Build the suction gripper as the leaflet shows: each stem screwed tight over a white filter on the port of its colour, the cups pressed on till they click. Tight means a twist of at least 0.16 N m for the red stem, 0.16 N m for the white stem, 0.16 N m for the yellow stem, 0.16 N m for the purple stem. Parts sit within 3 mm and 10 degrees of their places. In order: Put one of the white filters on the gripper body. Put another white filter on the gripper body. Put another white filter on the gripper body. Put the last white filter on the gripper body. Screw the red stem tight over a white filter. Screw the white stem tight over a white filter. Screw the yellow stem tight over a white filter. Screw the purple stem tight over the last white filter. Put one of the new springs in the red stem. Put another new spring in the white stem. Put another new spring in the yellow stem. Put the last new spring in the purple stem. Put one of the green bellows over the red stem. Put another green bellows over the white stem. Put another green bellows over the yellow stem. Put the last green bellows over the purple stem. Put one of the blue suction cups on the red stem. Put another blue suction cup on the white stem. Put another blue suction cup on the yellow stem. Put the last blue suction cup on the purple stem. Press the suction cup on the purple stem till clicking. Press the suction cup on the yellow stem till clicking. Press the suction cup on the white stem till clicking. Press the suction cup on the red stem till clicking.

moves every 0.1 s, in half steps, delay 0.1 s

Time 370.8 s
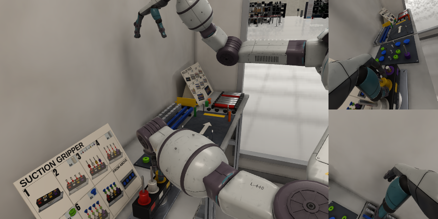C521 R486521557500600501409500540119t521486652i530630654m506630655e586546576 L494638449500600500529500404027t523465652i534418654m508419655e568587333

L498502499500420500500
L498498499499420502500i500501500
L500498500498416504500t501499500e512544517
L501500503498410504500
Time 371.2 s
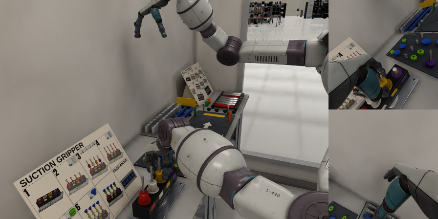C521 R486521558500600501409500541119t521486652i530630654m506630655e586546576 L494638449501600500577499436028t523467652i534417654m508419654e572594334

L499498502498402504500
L499498502496394503500i500501500
L498498504496398503500t498500501i499499500m501502500
L498498504495418502500t498502501m501504500
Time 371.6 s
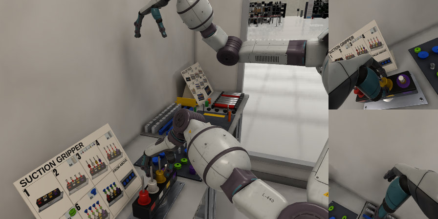C521 R486521557500600501409500541119t521486652i530630654m506630655e586546576 L494638449501600502600499502027t523466652i534418654m508419654e570610350

L499496502495444502500
L499498502495470502500t500497500i500501500m501500500
L500498500496494503500t501485497i500506499m500504498e492498507
L498498499499520502500t502475493i499511498m499510496
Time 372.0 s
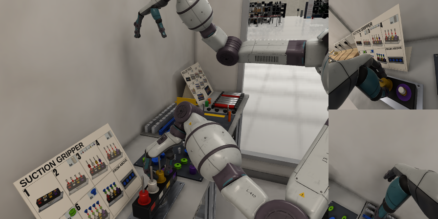C521 R486521558500600501409500541119t521486652i530630654m506630655e586546576 L494637450500600500594500535027t522467653i533417654m509421654e567615358

L499498497500548500500t502475492i499511497m499512495
L497500496500580500500t502473491i498511497m499513495
L497500496502600501500e524418396
L499498497504606500500
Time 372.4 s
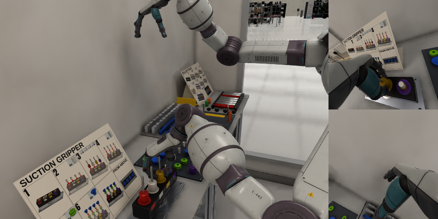C521 R486521558500600501409500540119t521486652i530630654m506630655e586546576 L494638450500600498600500493022t522463653i533420654m508422654e570604343

L499498497504602500500m500511495e509404422
L499498497504590500500
L499498497505580498500
L498500499505576498500
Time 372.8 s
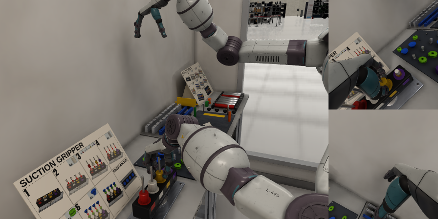C521 R486521557500600501409500541119t521486652i530630654m506630655e586546576 L494638449499600498577499436022t522463653i533420654m508422654e571591334

L498500499505576498500
L498498499503576499500
L500498500503574499500t501482495i499508498m500509497
L500498500501572498500t500495499i500503499m500503499
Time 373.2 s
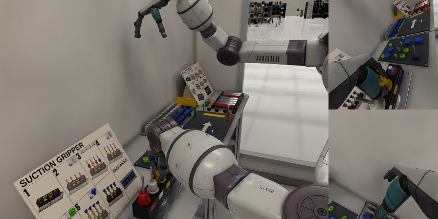C521 R486521557500600501409500541119t521486652i530630654m506630655e586546576 L494638449499600500525500403022t522462653i533419654m508422654e567588336

L500498500501558498500t500501500i500499500m500500499
L502500501500512500500m500499500
L503500499498466499500t500500499i500499500
L504498497498438499500t500500499i500499500m500499500
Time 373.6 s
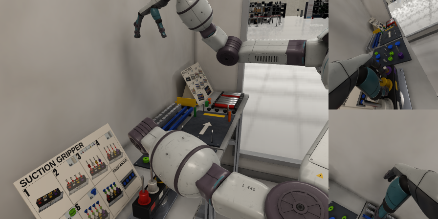C521 R486521558500600501409500540119t521486652i530630654m506630655e586546576 L494638449499600501501501400026t522465653i533418654m508420654e565589338

L501498498500428500500t500501500i500498500m500499500
L500500500500424500500t500502500m500499499e528498471
L499500502499424502500t500501500
L499502502499424502500
